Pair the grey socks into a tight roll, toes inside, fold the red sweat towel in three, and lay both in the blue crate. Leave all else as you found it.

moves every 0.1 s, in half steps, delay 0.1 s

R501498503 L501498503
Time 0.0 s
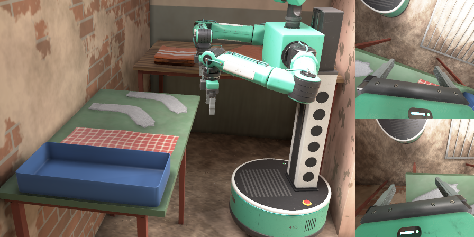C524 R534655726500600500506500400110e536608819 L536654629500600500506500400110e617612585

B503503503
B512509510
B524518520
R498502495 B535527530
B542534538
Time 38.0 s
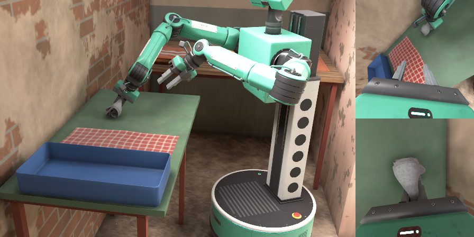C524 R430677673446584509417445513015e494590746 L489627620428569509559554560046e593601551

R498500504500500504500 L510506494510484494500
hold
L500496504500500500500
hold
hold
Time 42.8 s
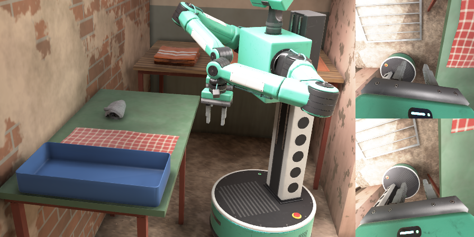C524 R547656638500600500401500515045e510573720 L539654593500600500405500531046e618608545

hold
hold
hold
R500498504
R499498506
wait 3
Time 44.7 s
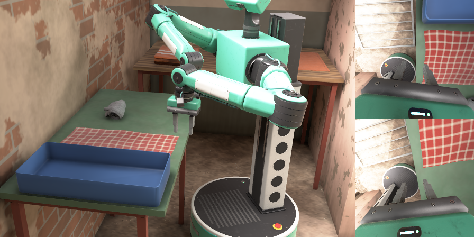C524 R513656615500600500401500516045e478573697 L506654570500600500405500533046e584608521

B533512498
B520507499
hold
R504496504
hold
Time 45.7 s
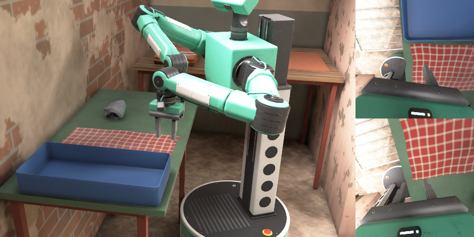C524 R501656607500600500401500517045e466573689 L493654561500600500406500533046e571608512

hold
hold
R501508503 L502508501
R502522501 L503522499
R504542502 L504542497
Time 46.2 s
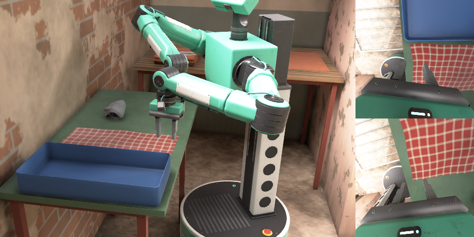C524 R501656607500600500401500517045e465573689 L493655561499600500406500533046e571609511

R503556499 L504556496
R503564499 L504566496
R503566499 L504568496500500500500
R504560502 L504562496
R504554502500498500500 L504554497
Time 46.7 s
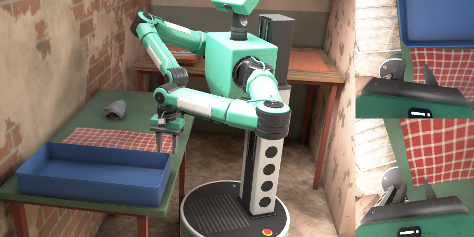C524 R501671606500600500401500517045e464580685 L494670560500600500406500533046e573613511

R502540501 L503544499500500500500
R501530503 L502534501
R501518503 L501520503
R501512503 L504516502
hold
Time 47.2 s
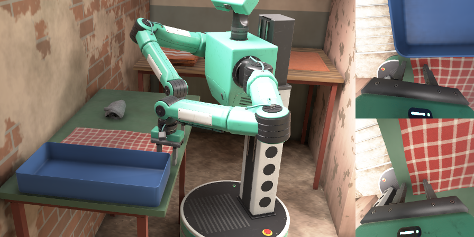C524 R502681606500600500401500516045e464586682 L494679559499600500406499533046e573616511

L504516502
hold
hold
R497508501499500497489 L501512503500500496488
R495508502499500497478 L498510504500500496477
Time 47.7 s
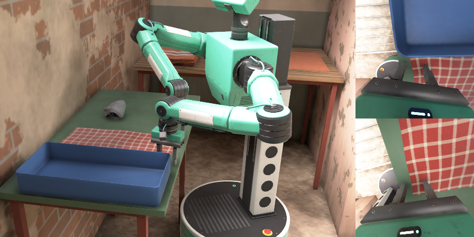C524 R502681606499600500401499516044e464586681 L494679559498600500406498533042e574616511

R494508504 L497510505
R496510504501500498490 L498510504500500496490
R494510504501500498490 L496510504500500496490
R494510504501500498493 L496512504500500496493e482494500
R491510505500500500494 L495512506499500497494e484494501
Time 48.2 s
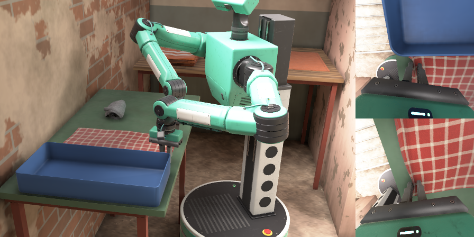C524 R500681606499600500401500516005e464586682 L492679560499600500406499533005e572616511

R491512505 L497512505499500497495e488502501
R494510504 L498510504
R498506504 L501508503
R505502503 L508502502
R513494500 L515496501
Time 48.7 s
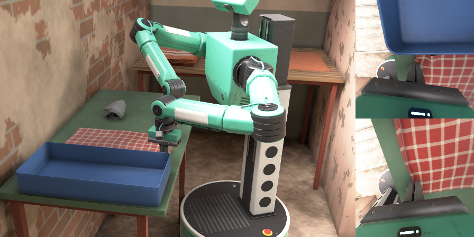C524 R499681607499600500401499516005e463586683 L492679560500600500406500533002e570615511

R527482500 L527482500
R531468500500500500495 L532468498
R514456503 L514456503
R487450505 L487452505
R455448509 L454448508
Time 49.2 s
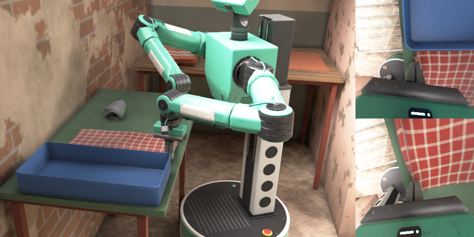C524 R503674606499600500401499516002e465583682 L496673560500600500406500533002e575614511

R435446510 L435446510
R424446514e480482548 L422446513e421478510
R417452515e481488547 L417452515e417476515
R412468516e480500544 L412468515
R405486516e479512539 L405486516
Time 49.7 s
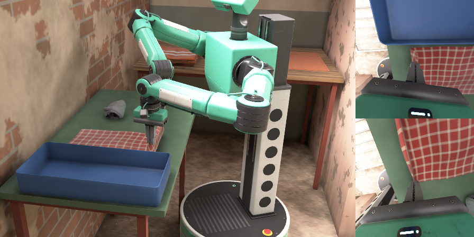C524 R485661609500600500401500516002e461578694 L477660563501600500406501533002e558609513

R405502516e478522531 L405502516
R408512515e480526528 L410514515
R420526514e482530518 L422528513
R430534510e485532513 L432536511
R441540511 L442540509
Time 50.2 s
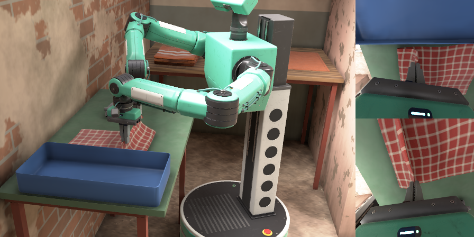C524 R461664613500600500401500516002e456582702 L454663566501600500406501533002e537609521

R445542511 L446542509
R455538509 L455540509
R463536506 L462536508
R475526505 L475526505
R485516504 L485516504499500502500
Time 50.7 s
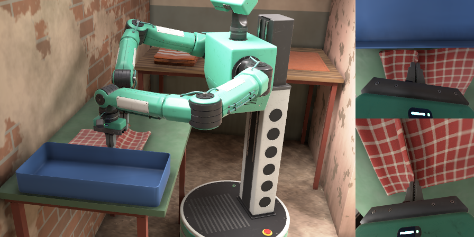C524 R449675615500600500401500516002e453590704 L442674569501600500406501533002e525613527

R494506504
hold
R501498503
hold
R501498503498500499523 L501498503500500500523
R496496504 L496498503
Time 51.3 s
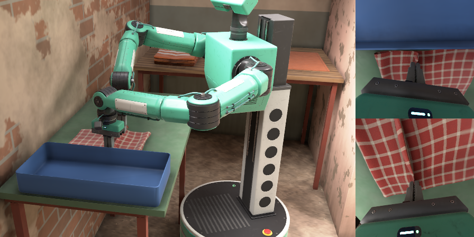C524 R447677615500600500401500516002e452592704 L440675569500600500406500533002e524614528

R489496504500500500540 L489496504500500500540
R487494505500500500526 L487494505498500499540
R487494505 L487492505498500499540
R482486505 L484486505500500500540
R475480505 L475478505500500500540
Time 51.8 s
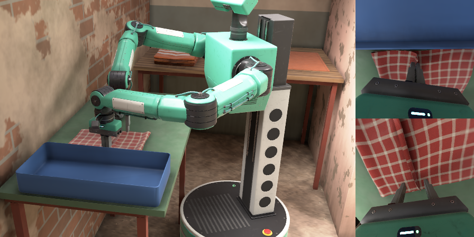C524 R445676616500600500401500516050e452592705 L438675569500600500406501533008e522614530

R458470508 L456470507500500500520
R438466512 L437468511
R417474515 L415476514
R403488515500500500497 L403488516499500502496
R398498516 L397498518
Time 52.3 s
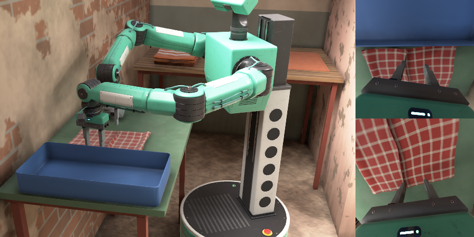C524 R431670618500600500401500516050e452592707 L424669571501600500406501533050e511612539

R400504517 L400504517
R414512515 L415512514
R434520512 L437520511
R459520506 L461520507
R478514505 L478516505
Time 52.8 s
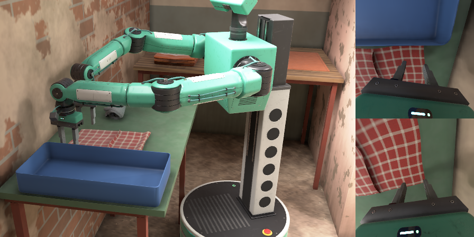C524 R407672622501600500401501516047e451600703 L401671575501600501406501533046e493614562

R492506503 L492508503
L499502502
hold
hold
R499506502 L500504504
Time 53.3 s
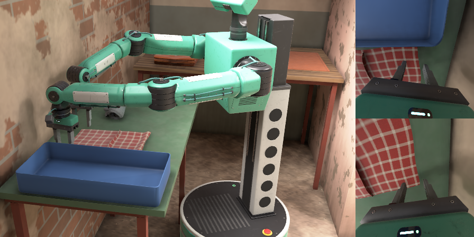C524 R404675622500600500401500516047e451602702 L397674576500600500406500533046e490615567

R496514503 L497512505
R494526504 L496524507
R491530505 L496530507
R494524504 L499526506
R499514502499500502488 L501516503500500500488
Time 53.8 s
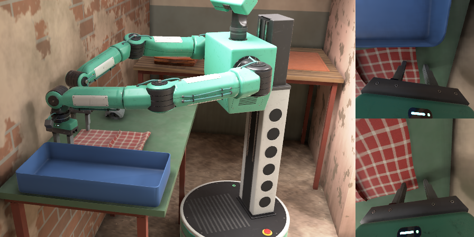C524 R403680622500600500401500516047e451606701 L396678577500600500406500533046e489618569

R506508501 L506510501
R506506501500500500485 L506512501500500500488
R507502499 L507512499
R507502499500500500490 L508512497499500502490
R509504500500500500490 L511514496
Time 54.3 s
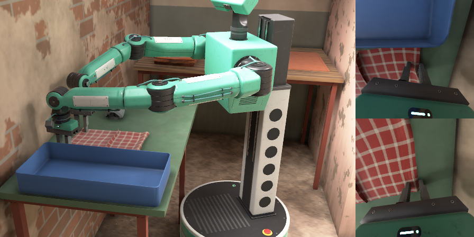C524 R403682622500600500401500516014e451607701 L397679577501600500406501533014e489618570

R509504500500500500493 L511514496500500500494
R509504500500500500493e502498496 L511514496501500498494
R506504501 L508514497
R506502501500500500495 L508512497500500500500
R506498501 L508508497
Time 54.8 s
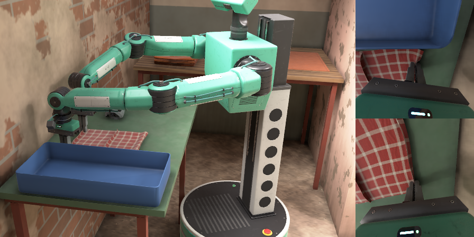C524 R405682622500600500401500516003e451605701 L398679576500600500406500533004e490618567

R509490500 L513500497
R513478500 L517488497
R525458499 L527466495500500500495
R537444498 L538444496
R549436495 L549434495
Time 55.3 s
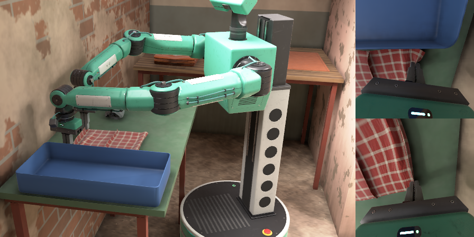C524 R408676621500600500401500516002e451602703 L402675575500600500406500533002e493617562

R558438495 L556438494
R568444494 L567444491
R578452492 L576450491
R588466490 L586462489
R590478489 L590476489e566486439
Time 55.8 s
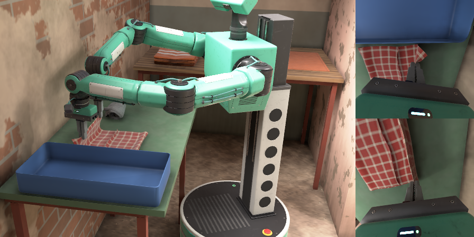C524 R425662619499600500401499516002e452590707 L418661572500600500406500533002e505609545

R592494490 L595492489
R590504489e509484487 L592502490
R585518491 L585514491
R575526493 L576524491
R567534495 L568534494
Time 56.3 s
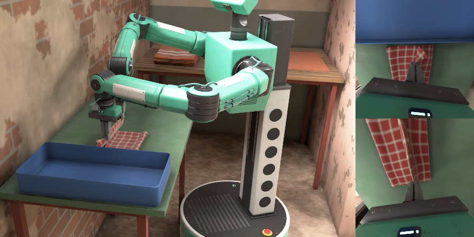C524 R448663615499600500401499516002e454584706 L440661569500600500406500533002e523608529

R558536495 L559536494
R545528495 L546528496
R530518497 L530516497
R517508502 L515508501
hold
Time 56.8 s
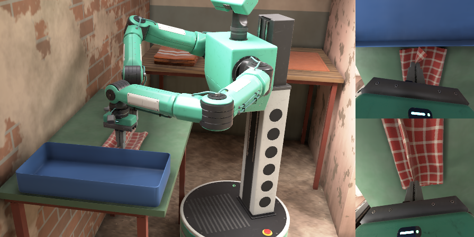C524 R460670613500600500401500516002e455586702 L452669567500600500406500533002e533612523

hold
hold
hold
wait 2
R504502502 L505500503
R508506502 L511504501
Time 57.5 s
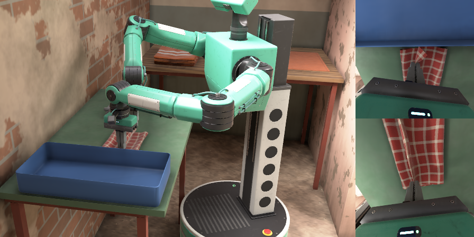C524 R460670613500600500401500516002e454586702 L452669567500600500406500533002e534612522

R513512500 L518510500
R518516500 L523516498
R521518499 L526518497
R521518499 L525516499
R518514500 L521512499
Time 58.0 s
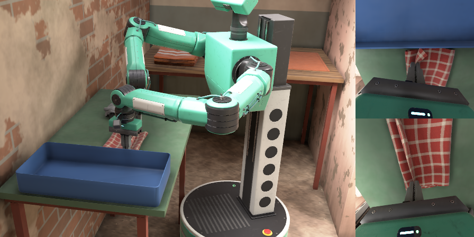C524 R464674612500600500401500516002e455587701 L457673566500600500406500533002e537613521

R513508502500500500525 L515508501500500500525
R511502501 L513502502
R513498502500500500537 L513498502500500500540
R513496500 L513496500500500500527
R513494500 L512494499
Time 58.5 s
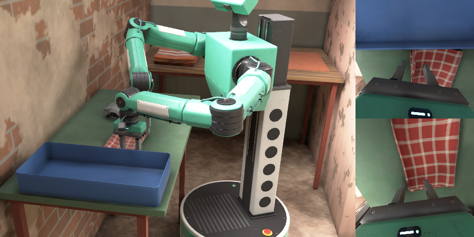C524 R467676612500600500401500516054e455588699 L461675565500600500406500533054e541614519

R511492501 L508490502
R508488502 L504488502
R508486502 L501488503
R508488502 L501488503
L501490503
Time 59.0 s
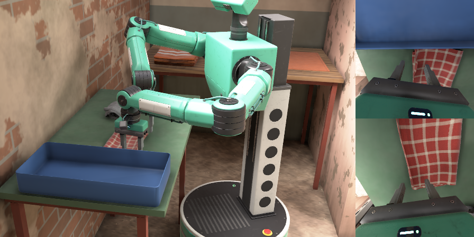C524 R469674612500600500401500516054e455587699 L462673565500600500406500533054e542614518

R504496502
hold
hold
R501504503 L502504501499500502500
R501510503501500503500 L503510499500500504500e505502498
R501520503501500507500 L502518496501500507500e508502497
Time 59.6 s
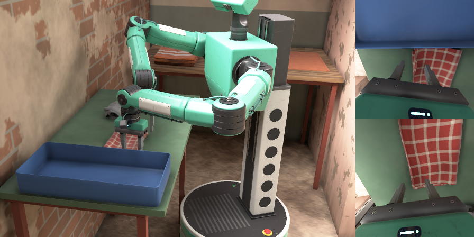C524 R470673612500600500401500516054e456587699 L462672565500600500406500533054e542613518

R504524502501500507500 L502524496501500507500
R504526502500500504500 L501526498500500504500
R502524501 L502524501
R501518503499500502500 L499516502499500502500
R498510504499500502486e502504492 L499510502499500502486
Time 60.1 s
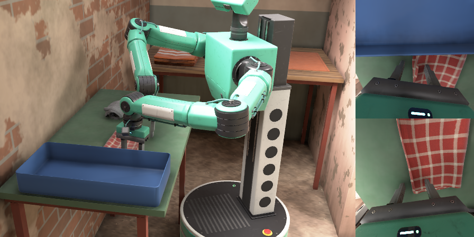C524 R470680611496600501401496516054e456588696 L462679564496600501406496533054e544615517

R494504504501500503500 L494508504501500503500
R487504503500500504481 L488508505502500505478
R482504505500502504500 L481508506
R480504504500502504490 L480508508500500504490
R478504505502500505490 L478508509501500507490
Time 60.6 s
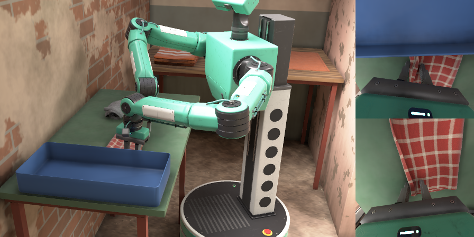C524 R468681612493600501402493516028e456588695 L461679564493600501406493533028e544616518

R482504505502500505491 L486508506499500506491
R482504505502500505491 L484508505501500507491
R482504505500500504495 L483508507500500504495
R489502504500500504495 L488506505501498503494
R496498504499500502500 L494502504499500502495
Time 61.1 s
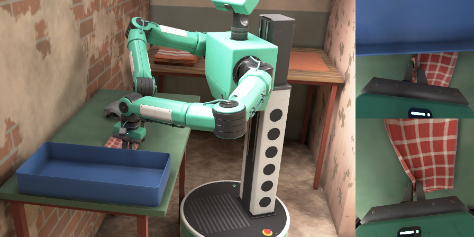C524 R464681612489599502402488516004e457587695 L456679566489599502406489533009e542616518

R496488504499500497500 L495492502500500500500
R491474505498500495500 L492478503499500497500
R485454504499500493500 L484456505497500492500
R481438506498500490500 L479438507496500489500
R479432507499500488500 L477430506497500487500
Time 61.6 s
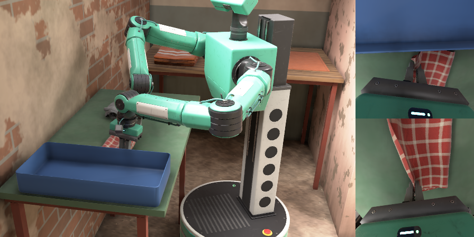C524 R461676613491600501402491516003e456586698 L454675566491600501406491533008e539615520

R477434506499500488500 L478432505499500488500
R483446503498500490500 L482446505499500493500
R489464504498500495500 L489464504498498495500
R496480503 L496482504
L499492502
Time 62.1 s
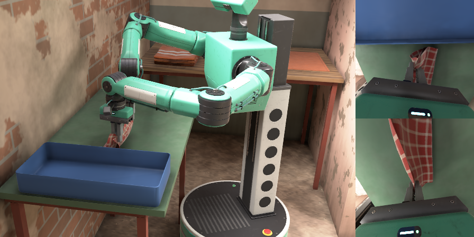C524 R456662614500600500401500516003e455583704 L448661567500600500406500533008e531609524

R501498503
hold
hold
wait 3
R492486503500498500500 L496486504501498503500
R480470504499494502500 L488470505501496503500
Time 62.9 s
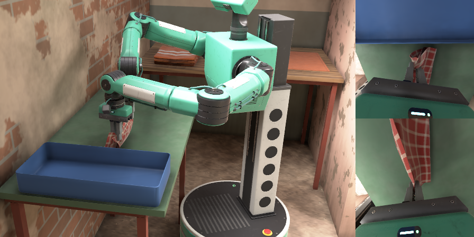C524 R456661614500600500401500516003e455582705 L448660567500600500405500533008e530608524

R464448505500490504500 L479448510500490504500e483474512
R453434506499486506500 L473434514499486506500
R445428508501482507500 L474428516499480506500
R442432509501476507500e506482505 L479432519499476506500
R440440508499466506500e505486509 L490438524498466508500
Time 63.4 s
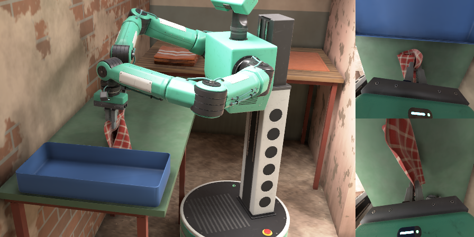C524 R447650614496600500400497508003e456578707 L443649569496600500403496525008e527602527

R439446510498458508500 L501446530498458508500
R438448512498454508500 L506450532499454506500
R437450514498452508500 L506450532499454506500
R437452514496452507500 L505452534497454505500
R442456514497456505500 L506454532497456505500
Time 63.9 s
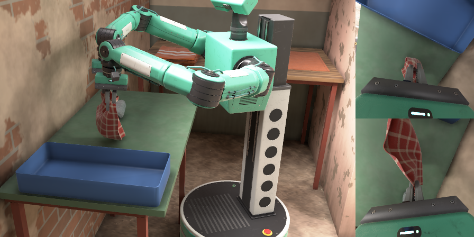C524 R429634617490599496405490470003e456576710 L442633576490599497401490487008e525595530

R454464511499466506500 L505464525498464504500
R470474507500476504500 L505474516498476504500
R487486503499486502500 L505486509499488502500
R496494503 L502494505
R501498503499500502500
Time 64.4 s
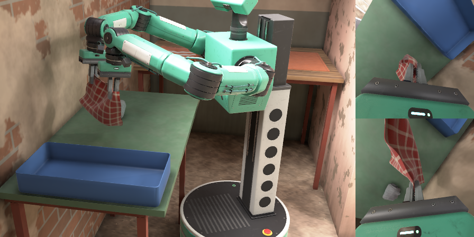C524 R418627619489599492418486445003e456576712 L443625582488599492409486461008e523590532

hold
hold
hold
B500500504
R501498503 B500500514
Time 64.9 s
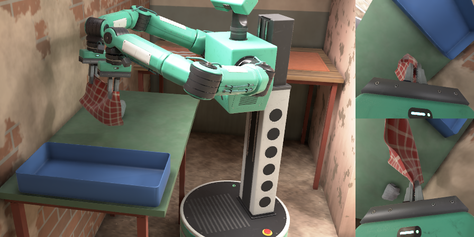C524 R418627619488599492418486445003e456576712 L443625582488599492409486461008e523590533

B500500528
B500500542
B500500554
B500500563
B500500570
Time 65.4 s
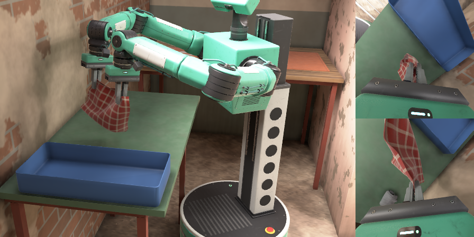C524 R426627601489599491424486436003e452576698 L455625567490599491414486450008e540590527

B500500575
B500500578
B500500579
B500500577
R500498504500500500500 B500500571
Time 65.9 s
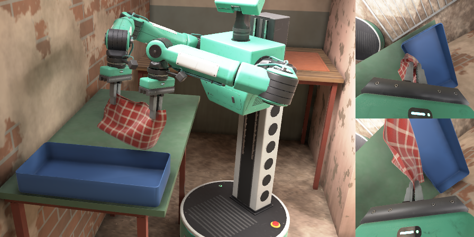C524 R448627566492599488442486420003e451576662 L485625540492599489429486431008e581590522

B500500565
B500500554
B500500543
B500500530
B500500517
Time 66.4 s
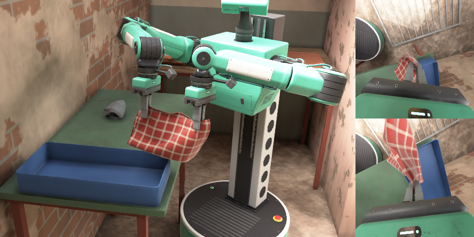C524 R479627537495599487463486408003e457576635 L521625520495599487448486416008e615590525

hold
hold
hold
hold
hold
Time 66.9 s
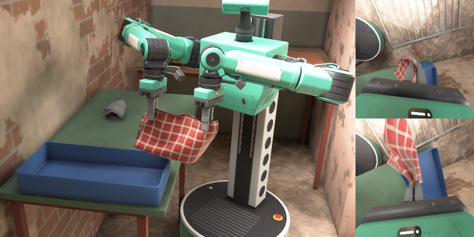C524 R483627534495599487466486407003e458576631 L526625519495599487450486414008e619590527

hold
hold
R484498501497498501500 L485498504497498501500
R466498497496496500500 L468498502496496500500
R438500489493494501500 L442500500493494501500
